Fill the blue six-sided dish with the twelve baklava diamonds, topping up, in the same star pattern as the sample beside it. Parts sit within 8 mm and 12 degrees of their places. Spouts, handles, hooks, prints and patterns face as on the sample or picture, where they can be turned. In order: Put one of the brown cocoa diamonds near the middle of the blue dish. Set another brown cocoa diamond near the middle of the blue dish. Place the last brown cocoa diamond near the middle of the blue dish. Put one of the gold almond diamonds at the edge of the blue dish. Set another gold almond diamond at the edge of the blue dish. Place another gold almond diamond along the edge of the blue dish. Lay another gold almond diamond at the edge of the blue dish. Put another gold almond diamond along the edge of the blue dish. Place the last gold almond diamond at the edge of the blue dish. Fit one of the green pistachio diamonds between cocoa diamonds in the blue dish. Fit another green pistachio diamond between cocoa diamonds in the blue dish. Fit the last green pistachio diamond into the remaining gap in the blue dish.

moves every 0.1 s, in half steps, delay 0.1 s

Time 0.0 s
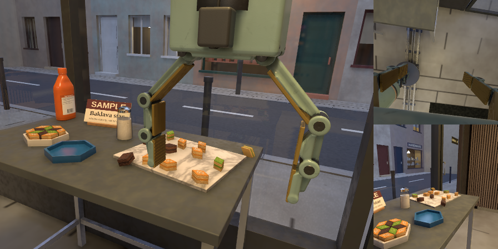C517 R511542331500600500591500459176e422384306

hold
B504500500
B514500500
B529500500
B542500500
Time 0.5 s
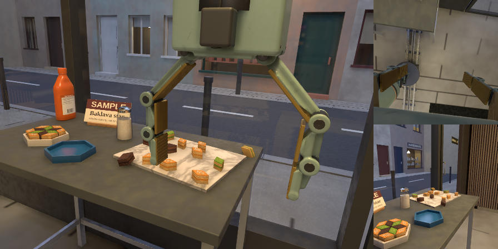C517 R513542336500600501591500459176e424384311

B552500500
B557500500
B559500500
B556500500
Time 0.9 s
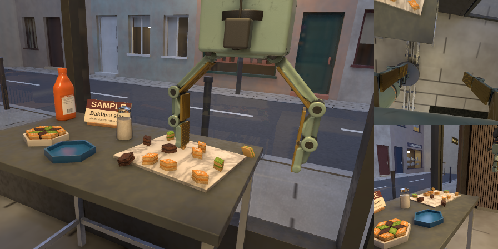C517 R523542357500600500591500459176e434384332

B549500500
B538500500
B525500500
hold
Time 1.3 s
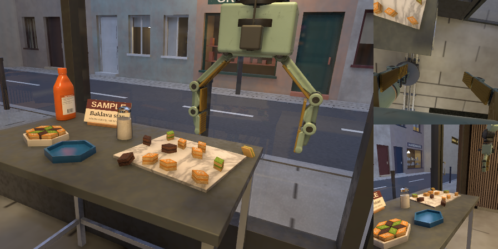C517 R530542373500600499591500459176e441385348

hold
hold
hold
hold
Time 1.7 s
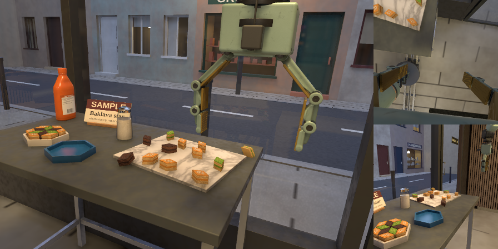C517 R530542372500600500591500459176e441385348

hold
R490504525500490500460
R481508553500480500460
R474512579500474500460
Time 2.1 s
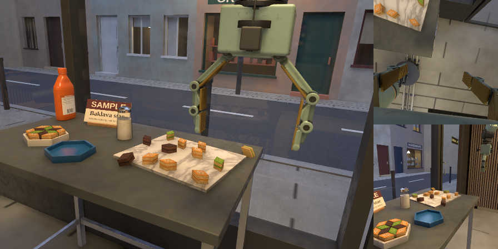C517 R528543377500600500594500465163e440385350

R470514590500470500460
R465516597500468500460
R463516602502468499460
R465516602503468501460
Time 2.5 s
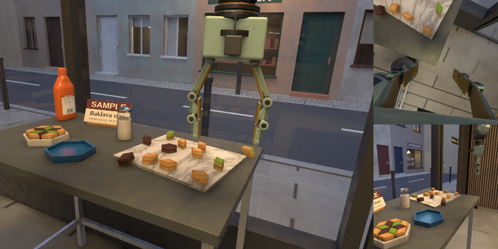C517 R521546397501600499599499487106e439386360

R466516599504468503460
R467518601504470503460
R465518602503470501469
R465520602504468500500
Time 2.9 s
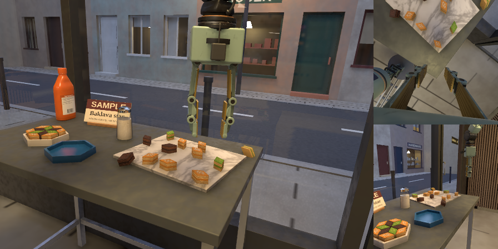C517 R514550418500600498600500509048e438388372

R464520600504468500500
R466520599505468502500
R465522602504468503500
R467526601503470501500
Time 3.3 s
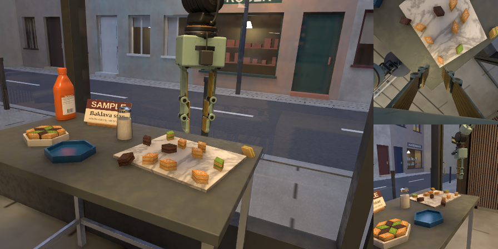C517 R506554439500600498595500532046e438392384

R466526599504470500500
R466526599504468500500
R466528599505468502500
R466532599504468503500
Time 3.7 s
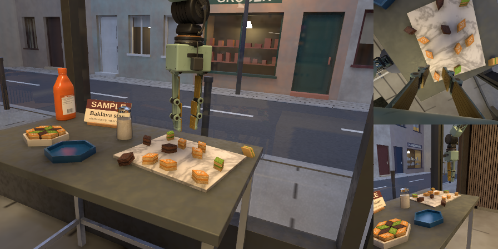C517 R499560459500600498585501553046e437398397

R468534598503470501500
R467536596504470500500
R466540594504468500500
R469548591504468500500
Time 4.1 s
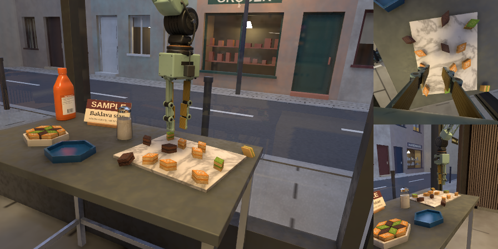C517 R492567479500600498571501571046e436405411

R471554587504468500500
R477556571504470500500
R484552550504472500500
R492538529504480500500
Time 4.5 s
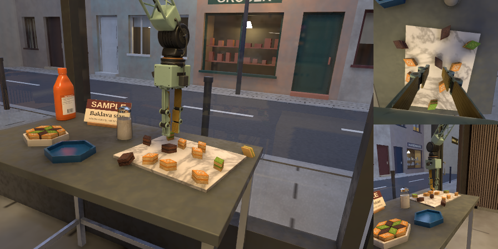C517 R486579494500600498553502585046e436415424

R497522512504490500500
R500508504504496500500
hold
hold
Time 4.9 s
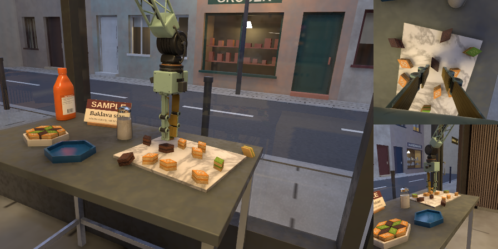C517 R486582496500600500549500587046e437416425

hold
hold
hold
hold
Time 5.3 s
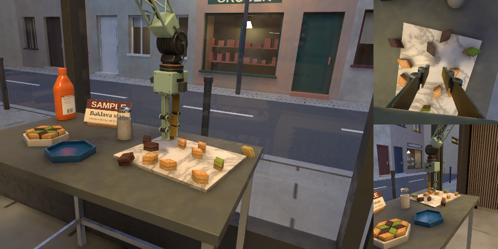C517 R486582496500600500549500587046e437416425

hold
R489502501500490500500
R480502501500480500500
R475502503500472500500
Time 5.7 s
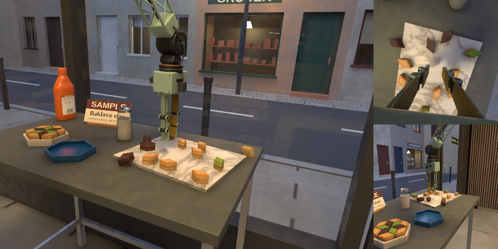C517 R484582496500600500543500590046e436416425

R476502505500468500500
R476504505498466501500
R475504503498464501500
R475504503500462500500
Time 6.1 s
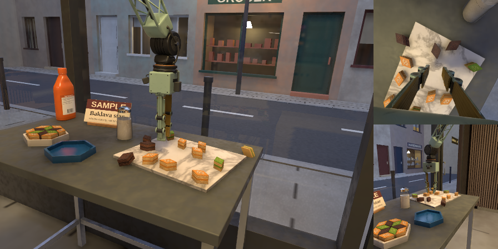C517 R479582497500600500519500598046e433415426

R475504503501460502500
R475502503501462502500
R475504503500462500500
R475502503500462500500
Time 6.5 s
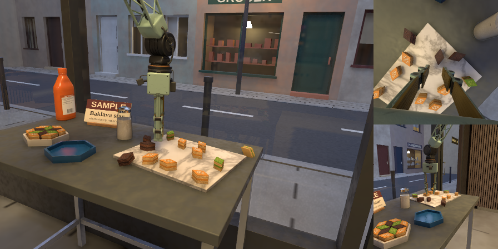C517 R473583498500600500491500600046e430414427

R475502503500462500500
R477504502501462502500
R475504503501462502500
R476502505498466501500
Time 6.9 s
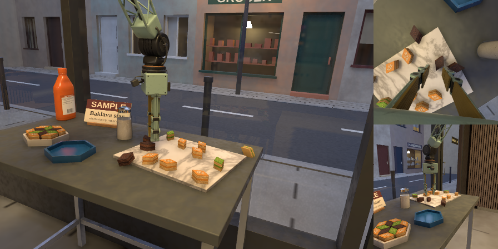C517 R468584498500600500463500593046e428414427

R476502505498472501500
R478502504500480500500
R483502502501488502500
hold
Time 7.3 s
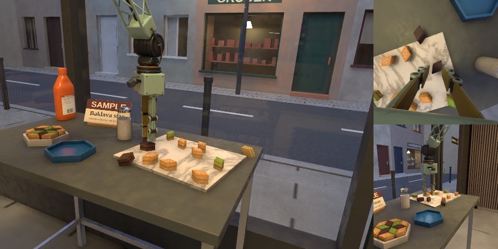C517 R464584499500600500449500586046e425413428

hold
hold
R500514500500502500500
R500530500
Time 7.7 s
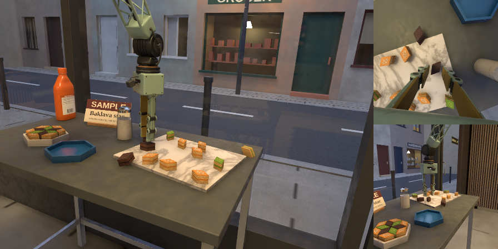C517 R463585499500600500449500586046e426414429

R500534500500502500500
R499526498
R499516498
hold
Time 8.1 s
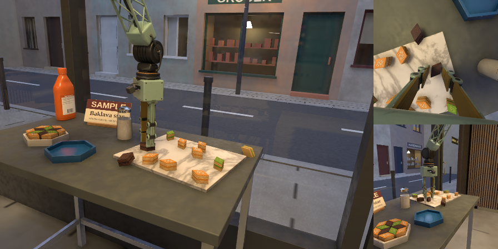C517 R463591499500600500450500587046e427417431

R501502502
R501500502500500500487
hold
hold
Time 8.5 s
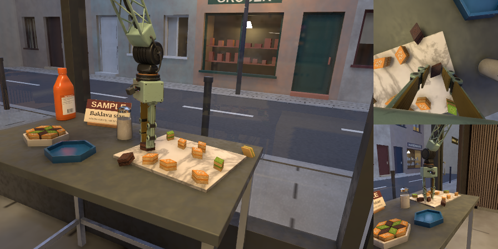C517 R463591499500600500450500587045e427417432

hold
hold
hold
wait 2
R500480500
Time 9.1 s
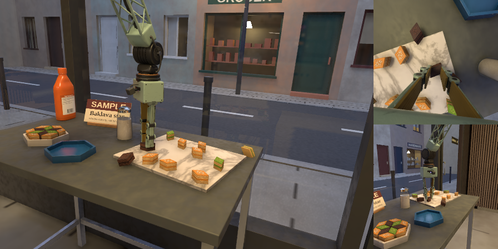C517 R463591499500600500450500587033e427417432

R496460500
R476438496500504500500
R453434494500508500500
R425446492500508500500
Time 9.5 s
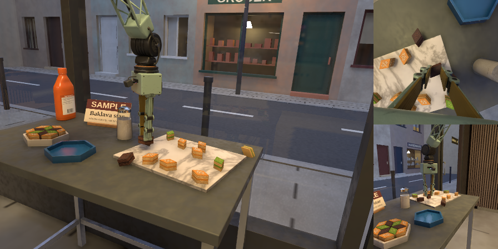C517 R458580499500600500452500588033e422410426

R404466489500508500500
R392486488498508501500
R390492489498508501500
R392498488497508504500
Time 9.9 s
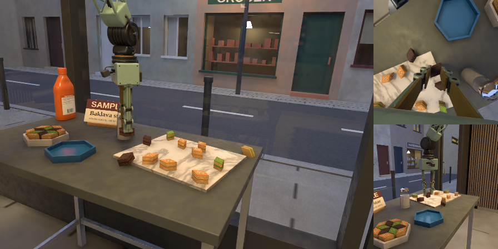C517 R437575496501600501458500591033e408402423

R392500488497508504500
R392500488499510503500
R390502489499510503500
R390500489499508503500
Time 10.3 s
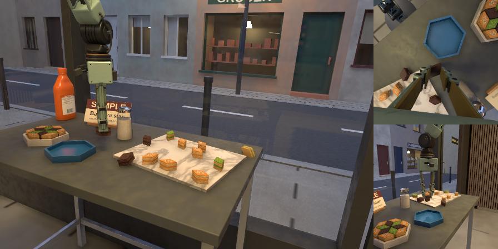C517 R414575493502600501464500593033e395399421

R393502490500508504500
R391504486498508505500
R394508487498508505500
R407516492499508503500
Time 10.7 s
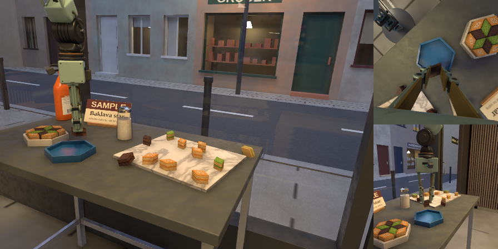C517 R392576491501600500470500595033e383397421

R428520493499508503500
R458520496500508504500
R482516500500508504500
hold
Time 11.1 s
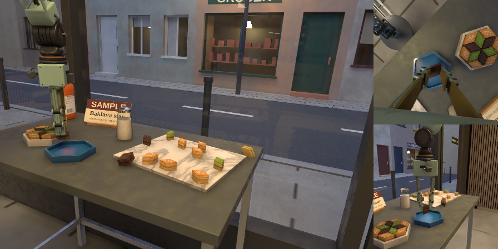C517 R382580490501600500476500597033e377398423

R498504501
hold
hold
R500514500
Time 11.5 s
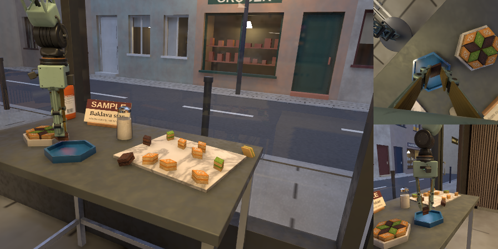C517 R381580490500600500476500597033e377398423

R502526499
R503538501
R501540502
R500534500
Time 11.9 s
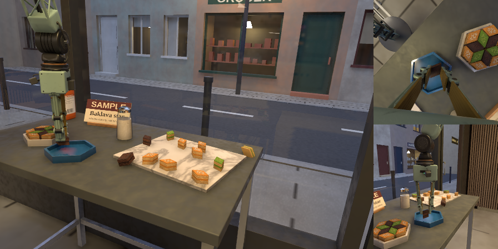C517 R382587490500600500476500597033e378402428

R499526498
R499514498
R500508500
hold
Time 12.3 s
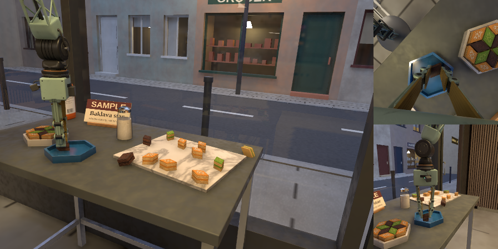C517 R381591490500600500476500597033e378404431

hold
hold
R500500500500500500505
hold
hold
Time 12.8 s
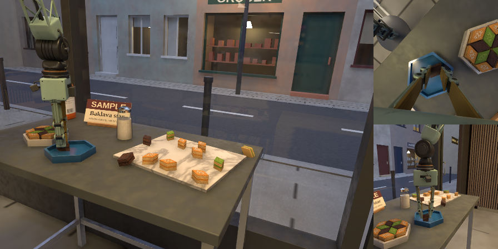C517 R382591490500600500476500597038e378404431

hold
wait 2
R500482500
R505462497
R532450484507504501500
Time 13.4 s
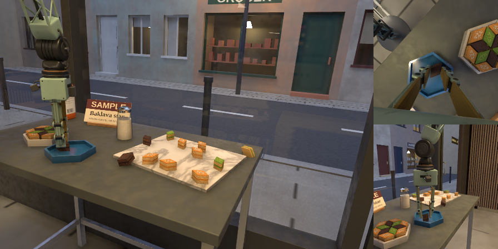C517 R382589490500600500476500597038e378402428

R563454474515508499507
R585468465515510499500
R591482463513510498500
R594494461512510497500
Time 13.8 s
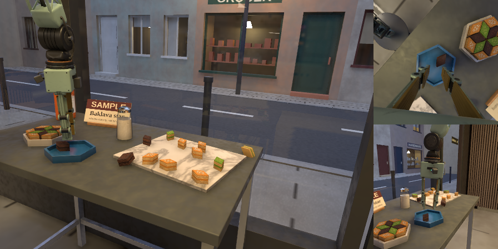C517 R395581484500600509481491598045e387394416

R595496458511508495500
R594498461512508492500
R595502463512510492500
R594502461511510490500
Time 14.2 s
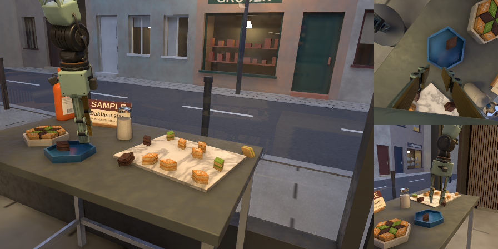C517 R415580476503598519487482597045e398391409

R595502458510510488500
R596508460510508488500
R596512460508508489500
R586520463508506489500
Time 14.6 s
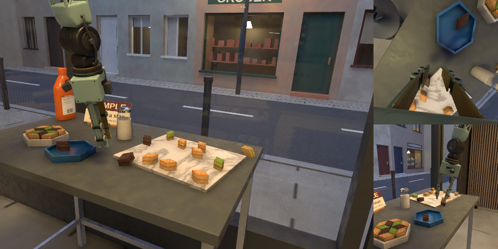C517 R433581469511596526492475596045e406391405

R577526467506502490500
R551526477506498488500
R524520490504496489500
R507512497
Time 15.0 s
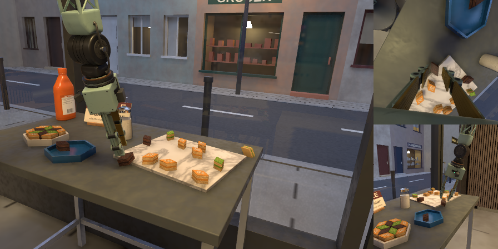C517 R445585464516594531491470595045e414394406

hold
R500502500499500498500
R498500501
hold
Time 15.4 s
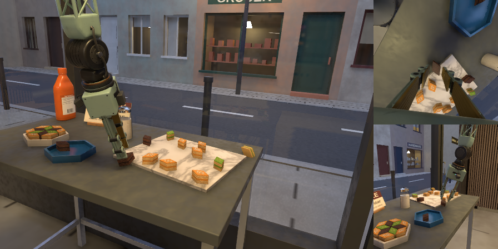C517 R446586463518593531489471595045e414394407

R501502502
R503514505
R505528511
R506532513
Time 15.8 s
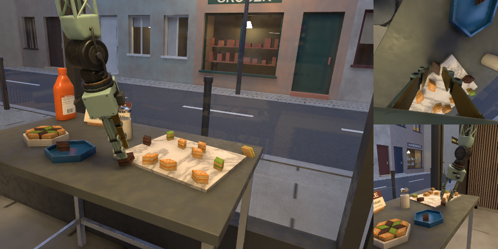C517 R446588464519593531489471595045e416397410

R504526509
R502514504
R501508502
hold
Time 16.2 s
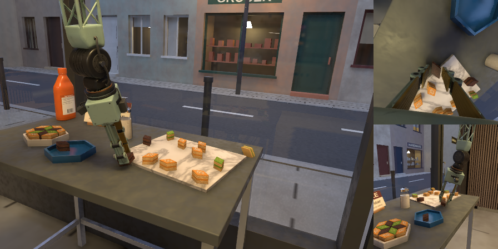C517 R447593466518593531489471595045e418400414

hold
R500500500500500500487
hold
hold
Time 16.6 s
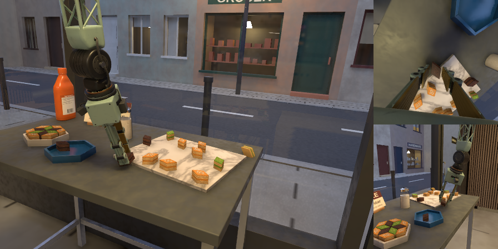C517 R447593466518593531489471595041e418400414

hold
hold
hold
R500480500
R498458501
